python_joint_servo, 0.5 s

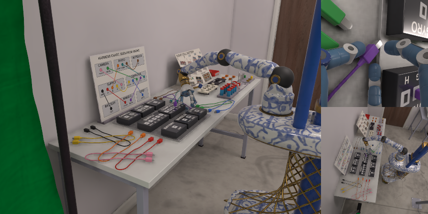R joints 20 75 16 47 10 100 -87, 539 -20 823, -52 52 -67, 38 85 37, 30, tips 0 -22 146, 20 11 146, -20 12 147. Torso joints 510. Base. Camera -103 1365 1375, 49 -80 -34, -85 -53 0
arm.servo_j([0.350, 1.305, 0.273, 0.823, 0.176, 1.737, -1.516])
arm.gripper.move(0.030)
arm.move_thumb(0.000, -0.022, 0.146)
arm.move_index(0.020, 0.011, 0.146)
arm.move_middle(-0.020, 0.012, 0.147)
torso.move(0.510)
base.move(0.000, 0.000, 0.000)

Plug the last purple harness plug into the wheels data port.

arm.servo_j([0.350, 1.324, 0.272, 0.789, 0.174, 1.753, -1.519])
arm.gripper.move(0.029)
arm.move_thumb(0.000, -0.021, 0.148)
arm.move_index(0.019, 0.010, 0.147)
arm.move_middle(-0.018, 0.010, 0.147)
